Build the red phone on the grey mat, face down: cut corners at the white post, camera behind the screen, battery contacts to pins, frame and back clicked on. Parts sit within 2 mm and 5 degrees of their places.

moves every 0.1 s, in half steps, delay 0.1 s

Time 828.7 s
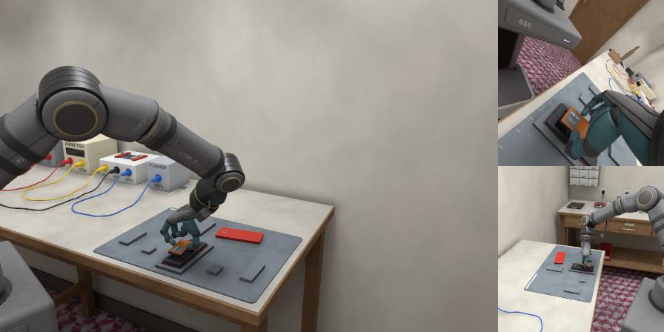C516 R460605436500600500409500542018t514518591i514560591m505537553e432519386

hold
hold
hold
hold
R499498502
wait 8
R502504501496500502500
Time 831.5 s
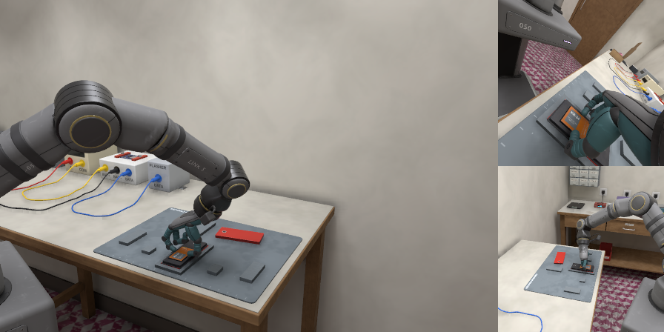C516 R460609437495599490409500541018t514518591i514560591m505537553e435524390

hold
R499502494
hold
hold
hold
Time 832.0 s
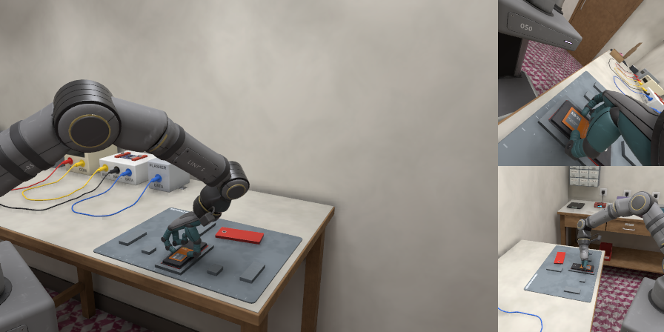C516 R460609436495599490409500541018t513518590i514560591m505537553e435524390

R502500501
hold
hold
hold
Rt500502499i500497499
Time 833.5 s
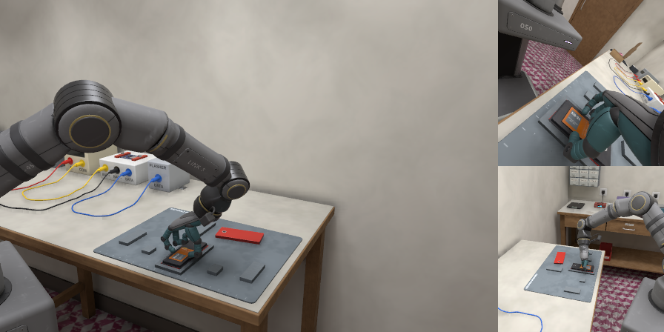C516 R460609436495599490409500541022t514515590i514563591m505537553e435524390

R500492500508500496500t500505500
R500494503512500494500i500495500
R500496503515500493500t500503500i500495500
R502498504513500495500i500496500
R500504503t500502500
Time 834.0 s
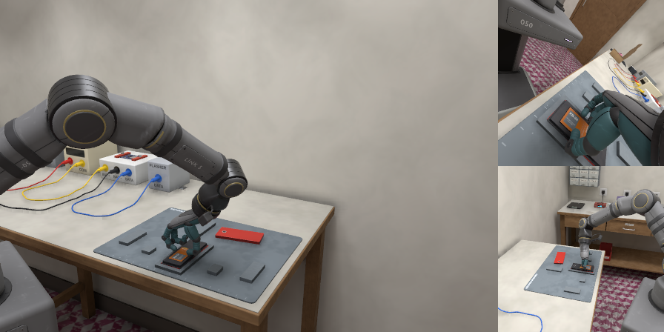C516 R460608437499600496409500541015t514520590i514558591m505536562e434522388

R502508501t500502500i500498500
R500512500t500501500i500499500
R500514500t500501499i500497499m500500499
R500512500t500501500i500499500m500500501
R500512500m500501500
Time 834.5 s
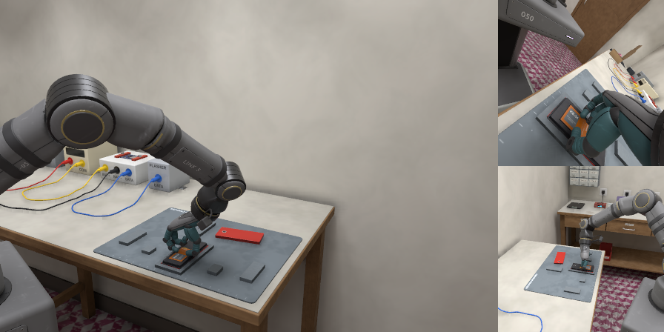C516 R460609437500600500409500542010t514523590i515554590m505536562e434522387

Rt500503500i500498500m500500499
R501506498t501504499i501496499m500500497
R501500498e495496507
R501494498i500497500m500500497
R500488500i500499501m500500497
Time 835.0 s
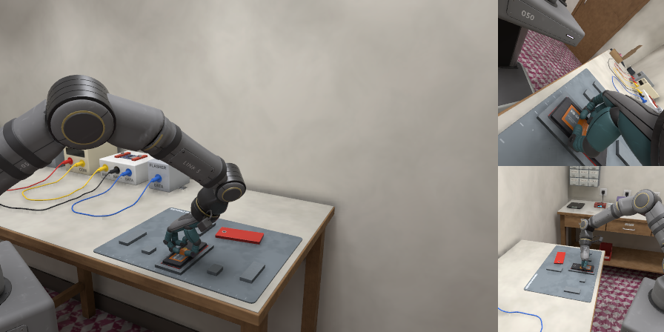C516 R460609437500600500409500541005t515526589i516551589m505536560e434522387

R500486500t500500501i500501501m500500498
Rt499496501i499505501m500500501
Rt499492501i498509501m500500504
Rt499491502i498509501m500500505
Rt499494501
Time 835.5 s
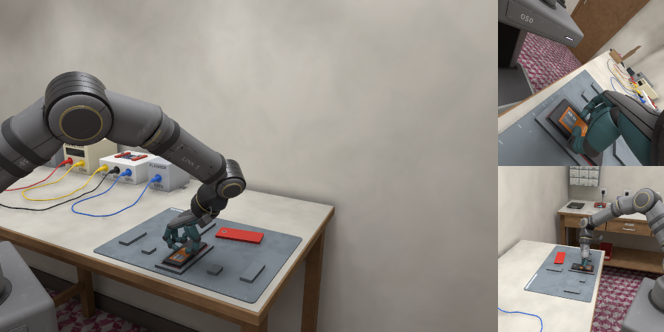C516 R460608437500600500409500541014t514521590i514558591m505536561e433521388

hold
Rt500499500i500501500
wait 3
R500482500
R503468502500504500500t500497500i500503500
R515460513500518500500t498492500i499508500
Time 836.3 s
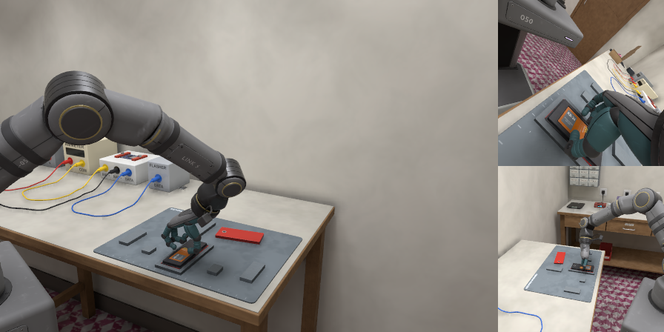C516 R460606437500600500409500541018t514518591i514561591m505536562e433520388

R529468525500536500500t499487505i499513505
R545478540500556500500
R556486549500572500500
R564490555500580500500
R566490559501584498500
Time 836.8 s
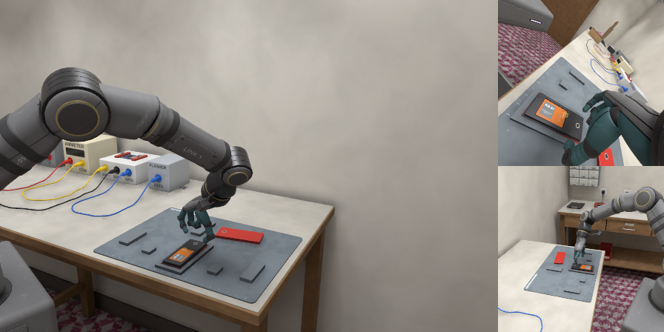C516 R470600445499600499434500575038t513505596i513574596m505536562e432519388

R566492559501586498500
R566492559501586498500
R563492557501582498500
R561492553501576498500
R552492547501568498500
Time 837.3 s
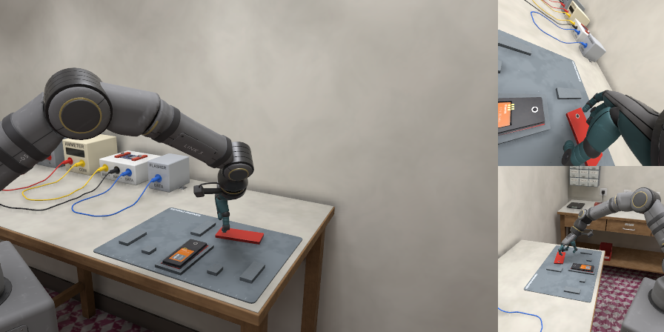C516 R484599458499600499491501600038t513505596i513574596m505536562e431519392

R544494541501558498500
R536502533501546498500
R529510525501536498500
R518520516500522500500
R510524507500512500500
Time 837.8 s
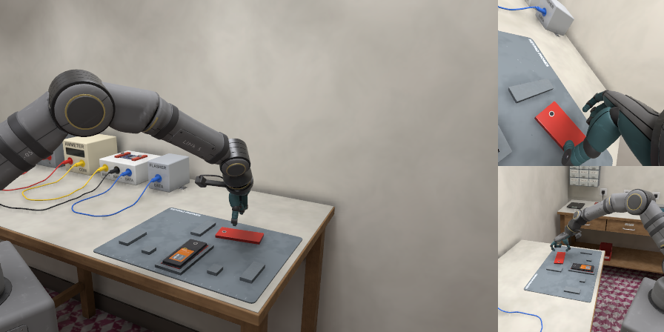C516 R492599465499600500526500597038t513505596i513574596m505536562e430520398

R502520501
hold
hold
hold
R500514500
R500528500500500497500
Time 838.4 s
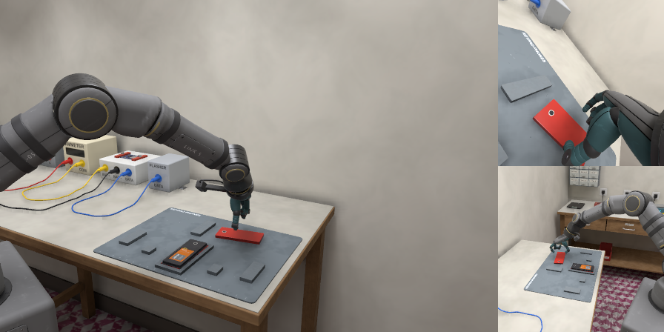C516 R492602465499600500527500596038t513505596i513574596m505536562e430521399

R500540500
R500538497
R500534497
R498526499t500502497i500497497
R500518500t500505495i500495495
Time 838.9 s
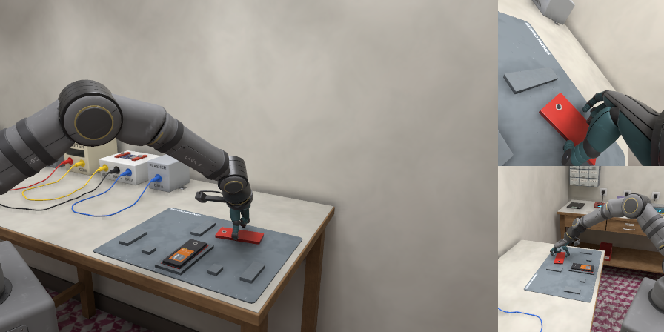C516 R492609465501600500527500596038t513505596i513574596m505536562e432524399

R500510500
R500506500t500505497i500496497
R500504500t500502500i499500500
Rt500502500i500498500m500500499
Rt500504500i501495500m500500497
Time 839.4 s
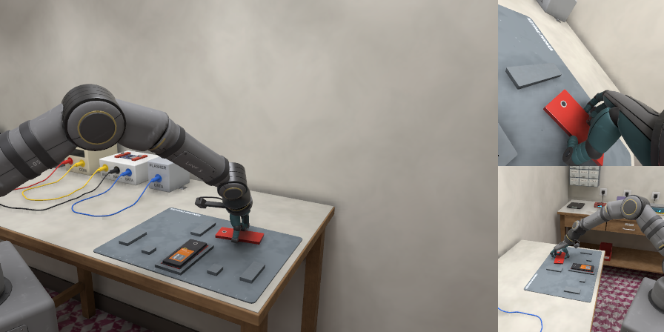C516 R492612465501600500527500596031t513510591i513570592m505536562e433526399

hold
Rm500500497
Rm500500497
hold
Rm500500497
hold
R500494500
R500488500m500500498
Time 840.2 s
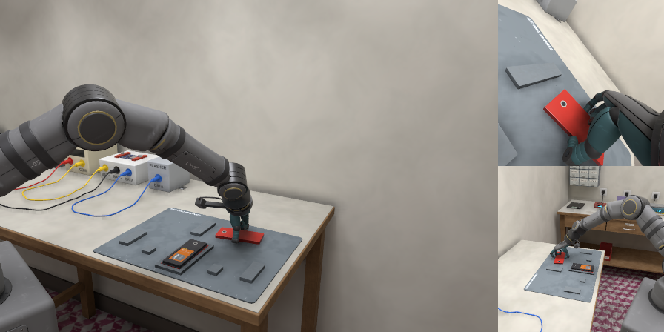C516 R492612465501600500527500596030t513510591i513569592m505537556e433526399

R500480500t501506499i501494498m500500498
R500472500
R496458495503506500500
R490450490504516498500t500505499i500495499m500501499
R478460482510536497500
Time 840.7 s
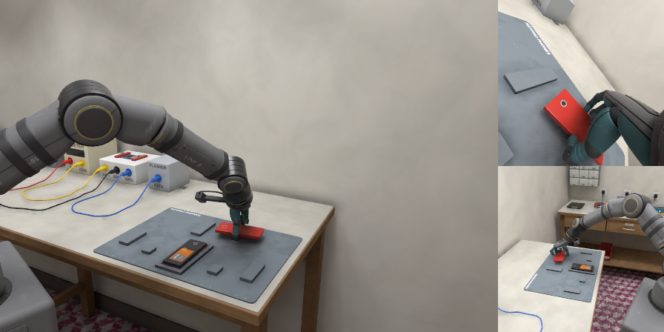C516 R491606465501600501529499596029t513511591i513569591m505537554e430521398

R468478472511552495500
R458492465515568493500
R453496459513576492500
R448498456510580493500
R448498456506582495500e428454522
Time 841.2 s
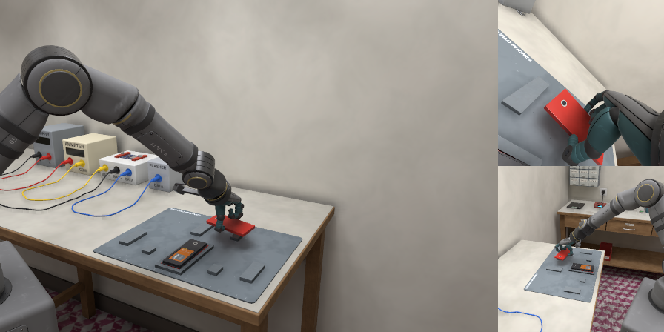C516 R484602459507599508568489573030t513511591i513569591m505538553e419507393

R449498458503582495500
R450496457500584500500
R450498457498582503500
R451498458496582509500
R455498460496576512500
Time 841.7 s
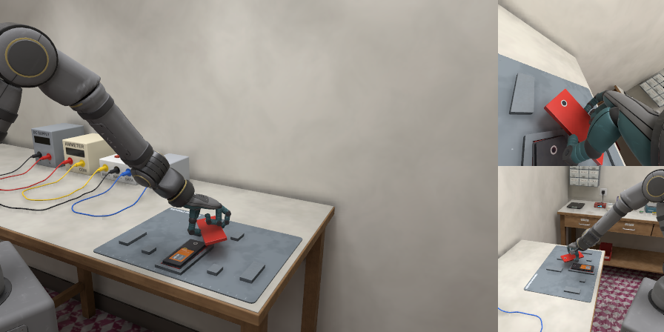C516 R473601449513599504597487519030t513511591i513569591m505538553e406501399

R458498465500570514500
R464498472501560516500
R470500476502552514500
R478504482501542513500
R483512486500532510500
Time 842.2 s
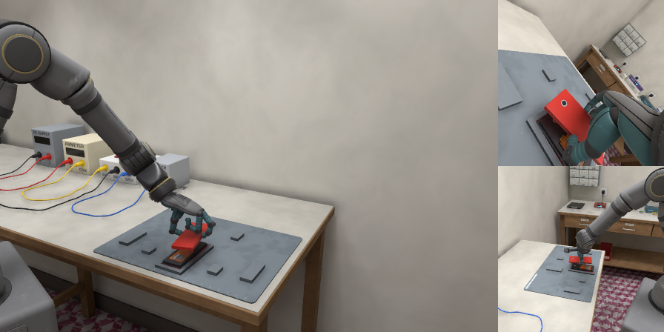C516 R464601442504600500596496474030t513511591i513569591m505538553e404501400

R490518493501520506500
R496522495500510503500
R500516497
hold
hold
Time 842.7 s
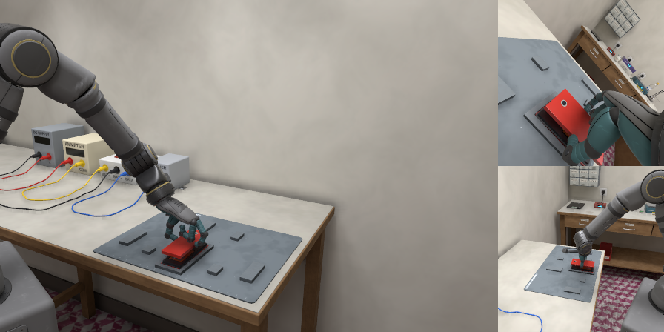C516 R462605440500600500591500459030t513511591i513569591m505538553e406503401

hold
R502510501497500500500
R500520503
R499526502496498499500
R500522500497498500500
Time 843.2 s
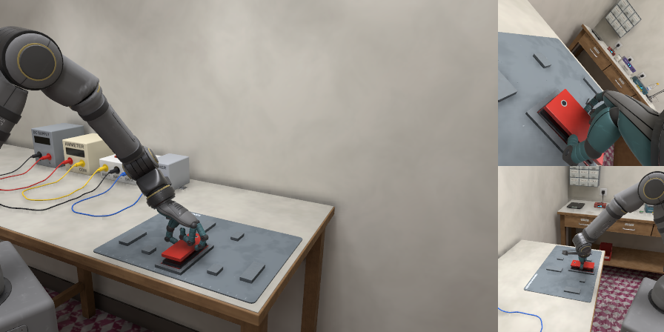C516 R462608440499600498591500459030t513511591i513569591m505538553e408504403

R500516500
R503512500
R502508501
hold
hold
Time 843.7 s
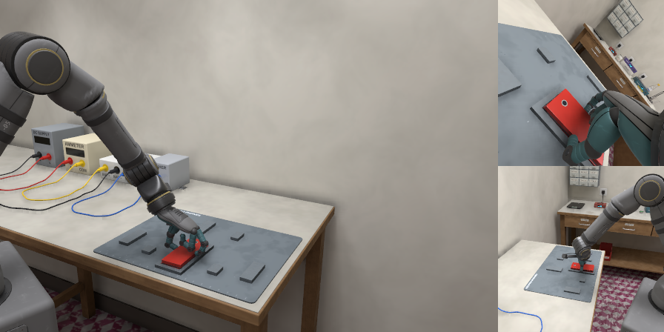C516 R461610440499600498592500460031t513511591i513570591m505538553e409505405

Rt499503499i501495499
Rt500501500i500498500
R501500498t500499500i500501500
Rt500498500i500501501
Rt500498500i500502502
Rt501497502i500502504
hold
Rt500498501i500501502
Rt499498502i500503503
R500500500t499497504i500505504m500499504
R500496500t499497503m500500505
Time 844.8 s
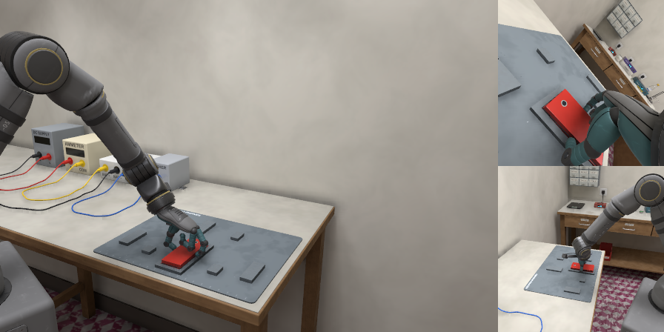C516 R461610440500600498592499460036t513506593i513571595m505538553e409505404

R503492500i500506503m500500505
R503488500i500506502m500500505
R503484500i500502500m500499504
R500484500i500498498
Ri500497498m500500502
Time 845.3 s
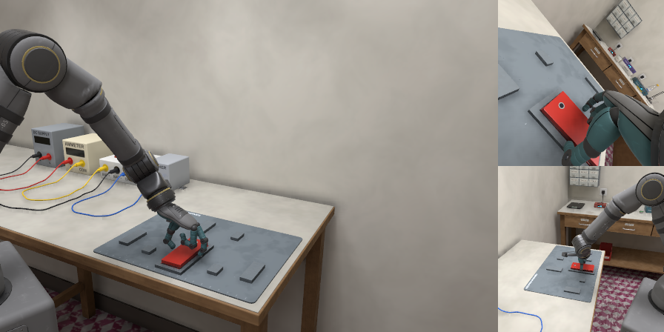C516 R462607440499600497592500460040t512504596i513577599m505536561e408504403

R500496500503500500500t500503497i500497497
R503502500t501508495i501492494
R503504500503502500500t501512495i501488495
R501504498503502500500t501509497i501489496
R501504498t500503499
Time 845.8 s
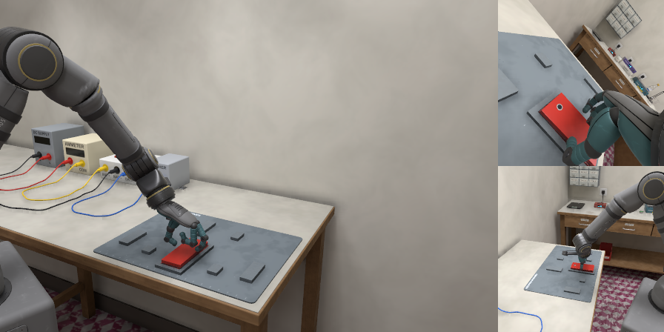C516 R462607440500600499591500460029t513511592i513568593m505537562e407504403

R501504498t500503500
R501508498
R500512500i500499500
R500514500t501502499
R500516500t500500499i500498500m500500499
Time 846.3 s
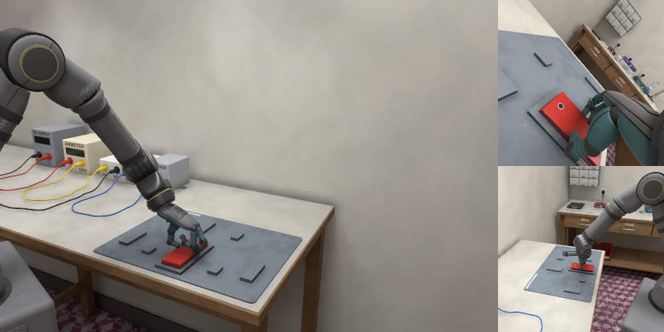C516 R462608440500600500591500459020t513517591i514561591m505537562e408504403

R500520500t501503499i501495499m500500497
R500522500
R500524500m500500497
Rm500500497
Rt501502501
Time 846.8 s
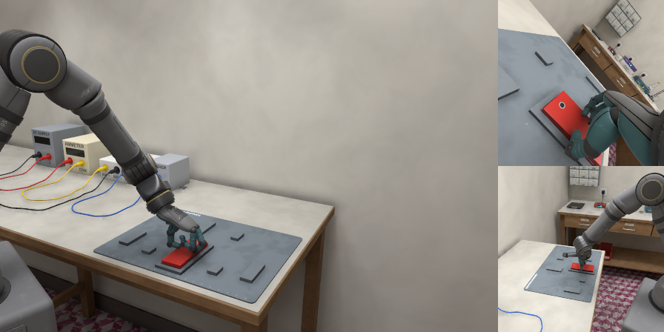C516 R462609440500600500591500459017t513518588i515558589m505537559e409505404

R501516498
R501508498m500500497
R500502500
R500494500i499499502
R500490500i499501502
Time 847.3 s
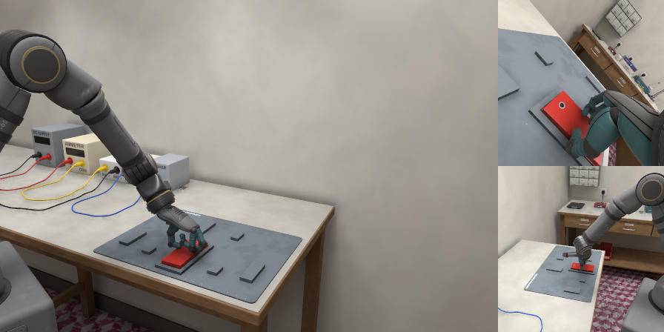C516 R462609440500600500591500459014t514520589i515557589m505537555e408504403

R501488498t500499501
R501490498t500497501i500504500m500500502
Rt499493501i499507500m500500505
Rt499491501i499510500m500500505
Rm500500505
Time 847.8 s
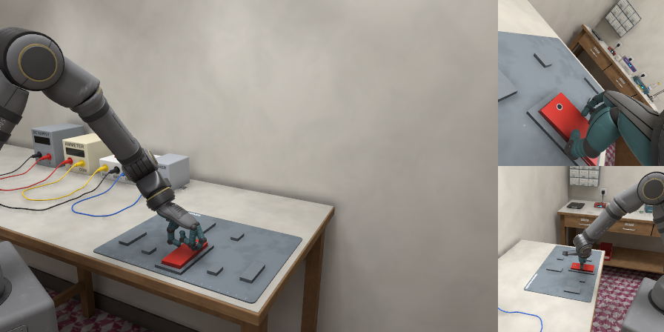C516 R462607440500600500591500459021t513516590i514562591m505537558e407504403

Rm500500504
hold
hold
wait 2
R500488500t500495504i499505505
R500474500501500498500t500491509i500511511
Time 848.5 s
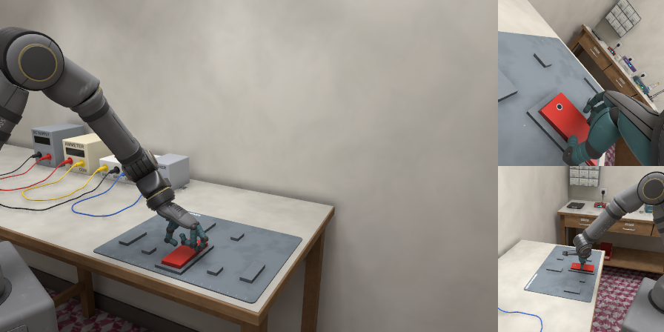C516 R462607440500600500591500459030t513510591i513569591m505537563e407504403

R500446500503500495500t502488512i500511512
R501424498506500492500t502492509
R500406497509500487500t500497504
R500404497513500482500t498499501i500500501
R497414498513500482500
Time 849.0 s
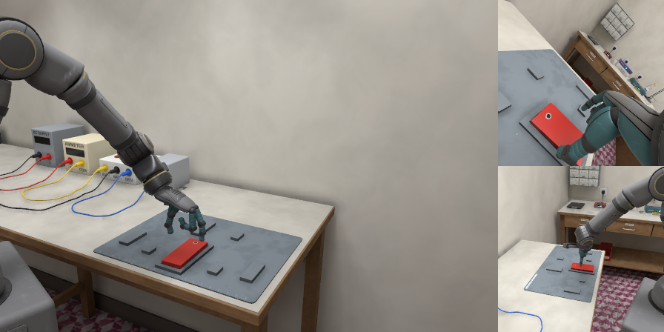C516 R462593440506600504591496459048t514499603i513581604m505537563e398497395

R498430499512500484500
R498450499510500490500
R500468500506500492500
hold
R503494500501500498500
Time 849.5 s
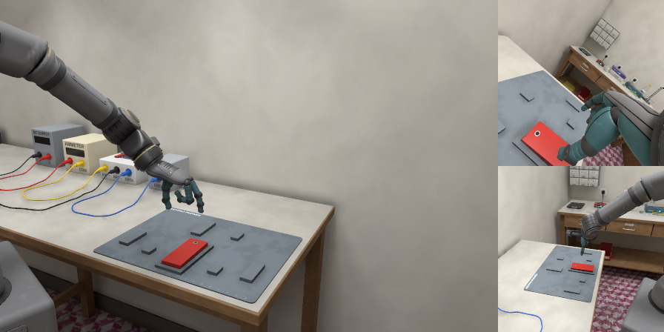C516 R461580440516598512590490459048t512498603i513581604m505537563e390494390

hold
hold
hold
hold
hold
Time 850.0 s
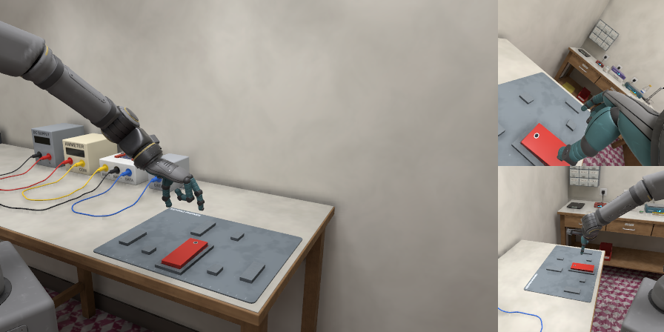C516 R462580440516598512590490459048t512498603i513581604m505537563e390494390

hold
hold
hold
hold
hold
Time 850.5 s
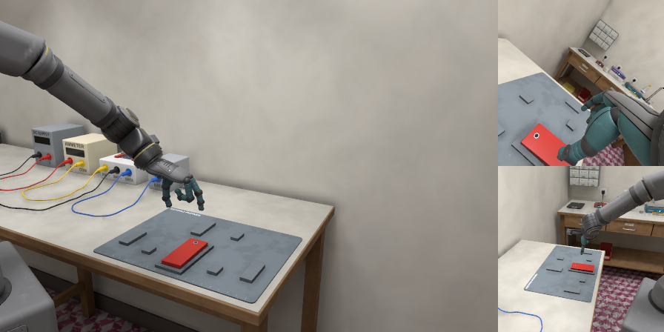C516 R462580440516598512590490459048t512498603i513581604m505537563e390494390

done
